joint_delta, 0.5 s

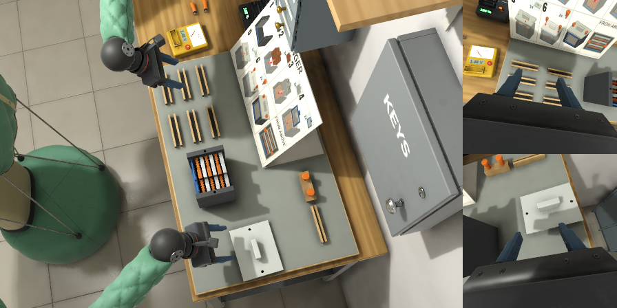R joints 29 66 -31 120 -132 66 36, 759 -418 80, 66 9 -75, 13 -99 0, 74. L joints 98 38 -98 131 -126 91 101, 673 64 191, 63 8 -78, 12 -99 0, 69. Torso joints 663. Camera 796 -669 1499, 1 34 -94, 99 -11 -3

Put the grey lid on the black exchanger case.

R520482494468509501471500
